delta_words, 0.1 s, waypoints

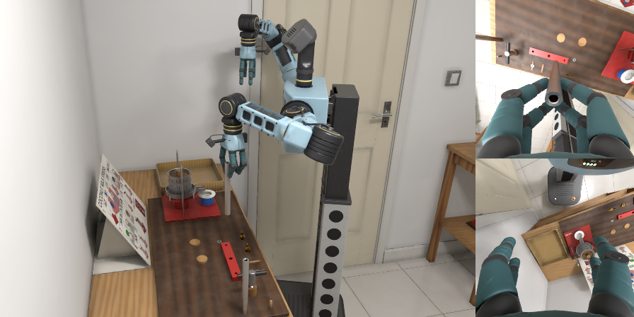R 45 441 1837, 0 100 0, -13 0 -99, 112, tips 19 -66 131, 19 66 131, -19 66 131, -19 -66 131. L -10 622 1321, 1 100 -1, -47 1 88, 11, tips 19 13 131, 19 -14 132, -19 -6 130, -19 5 130. Base. Camera 967, 0 40 92, 100 -1 0

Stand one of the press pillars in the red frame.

R right 0 tipaway 0 L left 48 up 16 away 87 tipaway 1 ccw 1 close 11t500491496i500515494m500511495r500489494 B500500500
